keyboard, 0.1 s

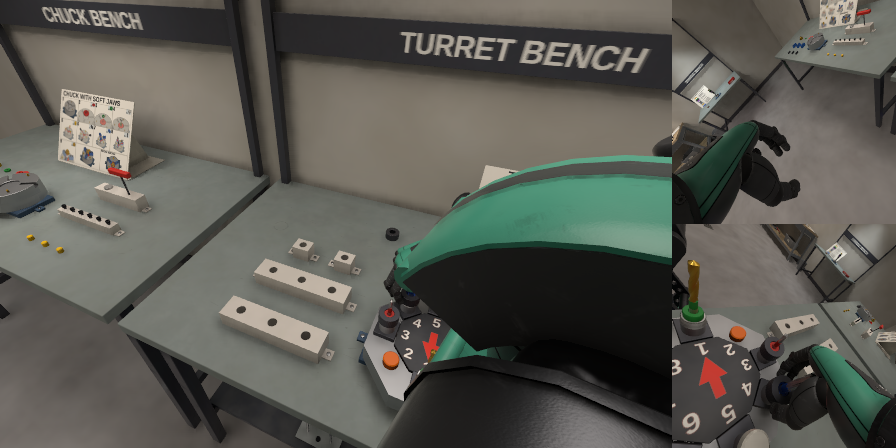R 162 557 461, 3 100 -1, -99 3 -13, 34, tips 14 21 124, 24 70 125, 6 70 125, -9 40 59, -21 40 53. L -607 227 -120, 0 100 -1, 79 -1 -62, 43, tips 15 -17 125, 24 -76 125, 6 -76 125, -10 -41 66, -22 -39 59. Base. Head -51 38. Camera 676, 0 62 79, 100 0 0

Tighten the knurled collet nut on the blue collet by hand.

R> e8 x14
